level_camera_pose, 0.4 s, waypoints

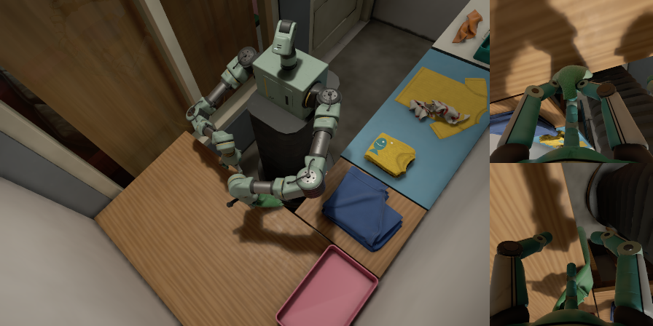R -263 1316 667, 0 100 1, 100 0 5, 67, tips 0 -42 147, 36 21 147, -36 21 147. L -170 1294 479, 12 98 13, -86 4 52, 4, tips 0 10 147, 5 -11 143, -7 -3 147. Base. Camera 2204, -14 88 45, 99 16 0
R434829417500600501600500505067t500500500i500500500m500500500 L458823370512598513414504552004t500500500i500500500m500500500 B500500500

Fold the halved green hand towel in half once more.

L458823370512599512414504552029t500472481i478520479m533518469
